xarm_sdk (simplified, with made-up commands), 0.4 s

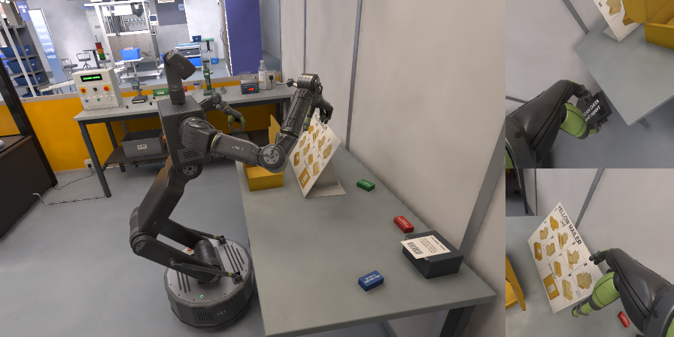R 522 -287 1113, -5 13 -99, 94 35 0, 96, tips 15 -12 123, 24 106 124, 6 106 126, -10 40 66, -21 39 60. L 375 381 912, 1 -1 -100, -94 34 -1, 44, tips 15 -17 124, 23 -76 125, 6 -76 126, -10 -43 55, -22 -42 50. Base. Camera -96 -1261 1530, 28 84 -47, 93 -36 -8
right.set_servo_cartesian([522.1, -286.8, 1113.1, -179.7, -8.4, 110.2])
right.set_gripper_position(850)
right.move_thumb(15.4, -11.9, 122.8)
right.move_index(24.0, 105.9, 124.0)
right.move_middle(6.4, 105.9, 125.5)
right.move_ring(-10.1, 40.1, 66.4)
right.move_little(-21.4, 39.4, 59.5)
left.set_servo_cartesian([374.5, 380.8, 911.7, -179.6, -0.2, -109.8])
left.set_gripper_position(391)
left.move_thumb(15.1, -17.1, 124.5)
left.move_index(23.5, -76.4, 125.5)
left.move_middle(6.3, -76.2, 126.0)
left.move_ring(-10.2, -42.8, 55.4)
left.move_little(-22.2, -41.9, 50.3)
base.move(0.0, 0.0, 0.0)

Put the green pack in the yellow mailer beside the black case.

right.set_servo_cartesian([522.8, -286.6, 1112.9, -179.7, -8.3, 110.2])
right.move_thumb(15.4, -12.0, 122.7)
right.move_middle(5.6, 105.9, 125.5)
right.move_ring(-10.4, 40.1, 67.0)
right.move_little(-21.1, 39.5, 59.5)
left.set_servo_cartesian([375.1, 380.8, 911.4, -179.6, -0.2, -109.8])
left.set_gripper_position(258)
left.move_thumb(17.1, -46.4, 117.3)
left.move_index(22.5, -64.2, 123.5)
left.move_middle(5.8, -60.2, 121.6)
left.move_ring(-10.6, -42.5, 55.8)
left.move_little(-21.9, -41.9, 50.2)
base.move(1.3, -100.6, 11.1)
